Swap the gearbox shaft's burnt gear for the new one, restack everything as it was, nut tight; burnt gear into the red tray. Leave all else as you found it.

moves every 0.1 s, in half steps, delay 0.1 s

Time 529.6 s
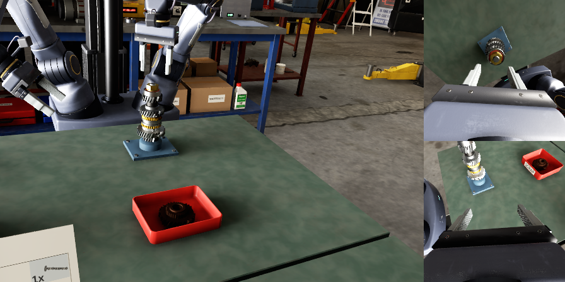C526 R407599493576564509511500401105e349525557 L467577526500600500400500508060e497529601

L543482582500454500500
L542488580502454499500
L540492577502456499500
L532496560500466500500
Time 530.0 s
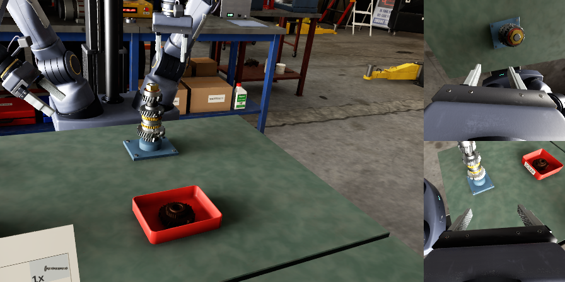C526 R407599493576564509511500401105e349525557 L476573543500600500403500474060e497524620

L521496544500476500500
L510498522
hold
hold
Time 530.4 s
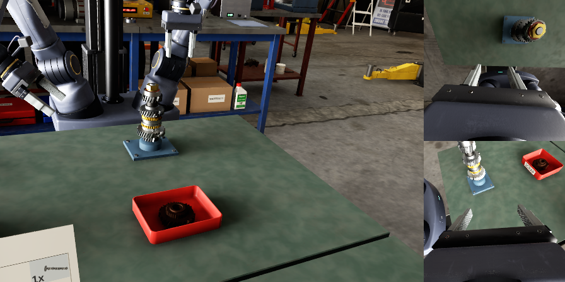C526 R407599493576564509511500401105e349525556 L480573550500600500408500461060e496523627

L501498502500500500500
L499498503
hold
hold
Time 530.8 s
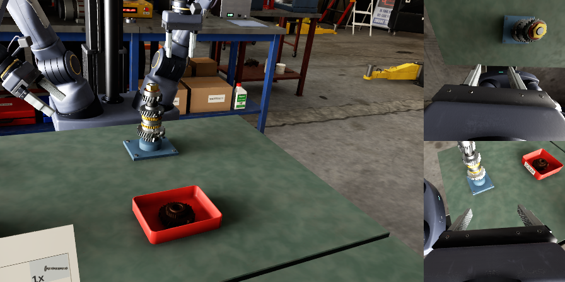C526 R407599493576564509511500401105e349525557 L480573550500600500408500461060e496523627

hold
hold
hold
hold
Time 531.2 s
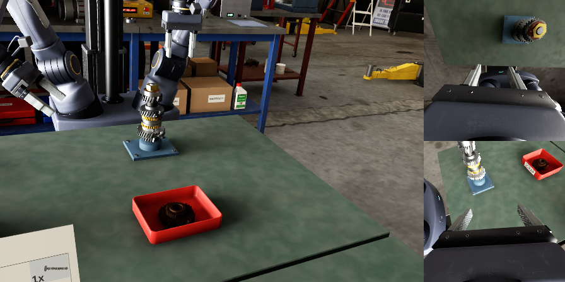C526 R407599493576564509511500401105e349525557 L480573550500600500408500461060e496523627

done
